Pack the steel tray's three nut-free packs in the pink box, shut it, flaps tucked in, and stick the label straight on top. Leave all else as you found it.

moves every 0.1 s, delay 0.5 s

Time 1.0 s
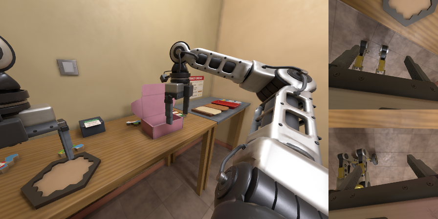C518 R514541345500600500559500581110e578510321 L437549290500600500559500581110e415505222 E446518

hold
R500498500 L500498500
R500492500e500492500 L500492500e500492500
R500484500e500484500 L500484500e500483500
R500478500e500478500 L500477500e500479500
R500474500e499476499 L500474500e501477500
R500476500e499477499 L500477500e501478500
R500479500e500479500 L500479500e500480500
R500480500e500480500 L500480500e500480500
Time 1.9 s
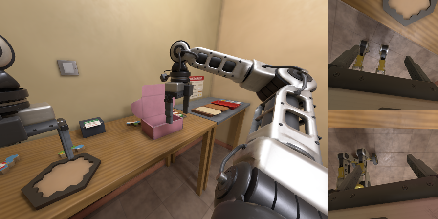C518 R514541345500600500559500581110e578510321 L437548290500600500559500581110e415505222 E446518

R500480500e500480500 L500480500e500480500
R500480500e500480500 L500480500e500480500
R500481500e500481500 L500481500e500480500
R500485500e501484501 L500485500e499482500
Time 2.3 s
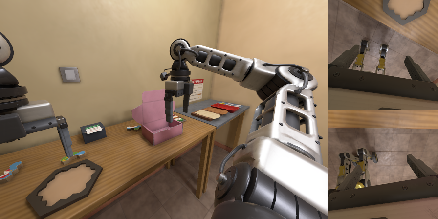C518 R514540345500600500559500581110e578509321 L437547290500600500559500581110e416504222 E446518

R500492500e502489502 L500492500e498487500
hold
hold
hold
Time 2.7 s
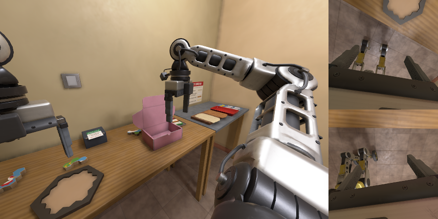C518 R514540345500600500559500581110e578509321 L437547290500600500559500581110e416504222 E446518

hold
L499499498
L492499486
L483499472
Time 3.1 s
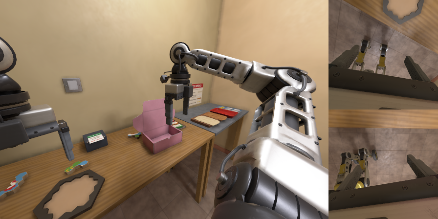C518 R514542345500600500559500581110e578511321 L437549290500600500559500581110e415505222 E446518

L477500462
L475500458
L475500457e482502455
L475500456
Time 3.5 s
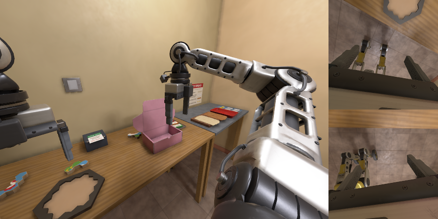C518 R514542345500600500559500581110e578510321 L435549287500600500559500581110e413505219 E446518

L475499456
L474499456
L474500456
L474500456e496510456
